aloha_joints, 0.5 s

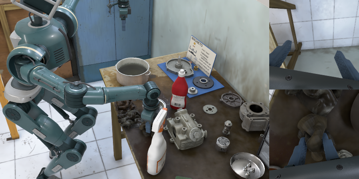R joints 91 34 -98 61 -86 83 -139, 595 -272 31, 1 0 -100, 25 97 0, 32. L joints 6 104 2 108 106 -94 26, 352 457 164, 0 0 -100, -15 99 0, 94. Torso joints 252. Base. Camera 666 -1249 1001, -11 78 -61, 99 14 0
[0.109, 1.809, 0.037, 1.883, 1.843, -1.636, 0.461, 0.85, 1.582, 0.595, -1.714, 1.057, -1.495, 1.450, -2.429, 0.29, 0.252, 0.000, 0.000, 0.000]

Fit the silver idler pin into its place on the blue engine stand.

[0.109, 1.842, 0.012, 1.882, 1.864, -1.604, 0.823, 0.29, 1.676, 0.604, -1.685, 1.071, -1.471, 1.559, -2.423, 0.36, 0.252, 0.000, 0.000, 0.000]
